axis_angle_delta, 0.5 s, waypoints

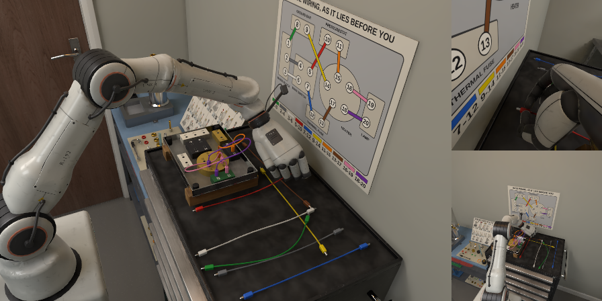R 785 9 29, 42 -5 -91, -5 -100 4, 0, tips 24 52 154, 26 79 157, 10 63 94, -14 59 84, -31 58 76. Base. Camera 238 -651 740, 34 72 -60, 91 -42 0

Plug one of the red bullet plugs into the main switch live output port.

position: -3.4 -1.3 10.3; rotation: -0.03 0.49 0.87 16.4; thumb: 0.1 0.4 -0.2; index: 0.1 -0.4 -0.2; middle: 0.0 0.0 0.0; ring: 0.0 0.1 -0.1; little: 0.0 0.0 0.0
base: 0.0 0.0 0.0
